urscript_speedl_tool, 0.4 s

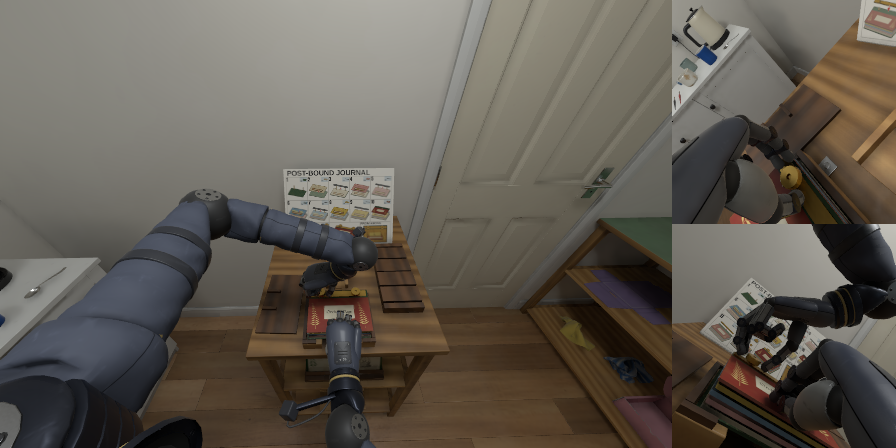R -2 557 284, -2 69 72, -2 -72 69, 0, tips 12 49 121, 21 49 125, 3 53 127, -13 46 121, -28 49 109. L -44 547 376, 0 100 0, 97 0 -24, 31, tips 15 -24 125, 23 -70 125, 7 -69 126, -10 -40 66, -22 -39 59. Base. Camera 634, 0 63 78, 100 0 0

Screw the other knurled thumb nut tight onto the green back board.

speedl(in_tool([0.000, 0.000, 0.000, 0.00, 0.00, 0.00]), a=5) # right
rq_move(255) # right
set_thumb([0.000, 0.000, 0.000]) # right
set_index([0.000, 0.000, 0.000]) # right
set_middle([0.000, 0.000, 0.000]) # right
set_ring([0.000, 0.000, 0.000]) # right
set_little([0.000, 0.000, 0.000]) # right
speedl(in_tool([0.000, 0.000, 0.000, 0.00, 0.00, 0.00]), a=5) # left
rq_move(178) # left
set_thumb([0.000, -0.007, 0.000]) # left
set_index([0.000, 0.005, -0.002]) # left
set_middle([0.000, 0.007, 0.000]) # left
set_ring([0.000, 0.000, 0.000]) # left
set_little([0.000, 0.000, 0.000]) # left
set_base([0.000, 0.000, 0.000])
